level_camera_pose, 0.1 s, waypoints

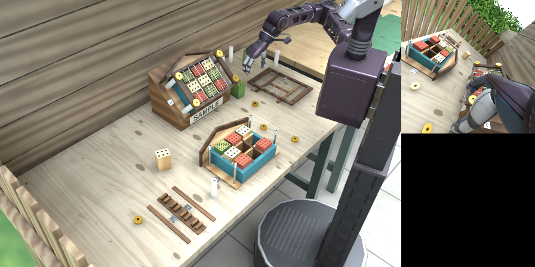R 213 868 1334, -2 100 1, -83 -1 -56, 69, tips 12 -1 105, 20 80 105, 6 80 105, -8 34 55, -18 33 50. Base. Camera 1076, 0 67 74, 100 0 0
R553717583498600501417499444069t500500500i500500500m500500500r500500500l500500500 B500500500

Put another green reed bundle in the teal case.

R546718602500600500415500448069t500499500r500501499
